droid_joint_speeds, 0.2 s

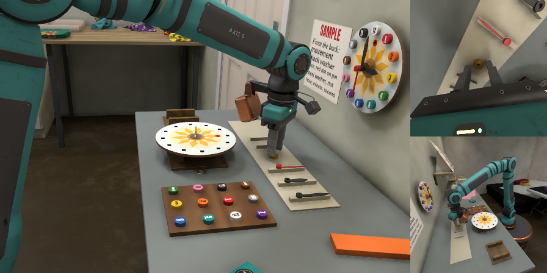R joints -16 11 100 0 69 -113, 726 189 26, 0 0 -100, -78 -63 0, 36. Base. Camera 288 -531 414, 30 86 -41, 95 -31 5

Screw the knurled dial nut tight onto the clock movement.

[0.00, 0.01, 0.04, 0.00, -0.05, 0.00, 0.67, 0.000, 0.000, 0.00]
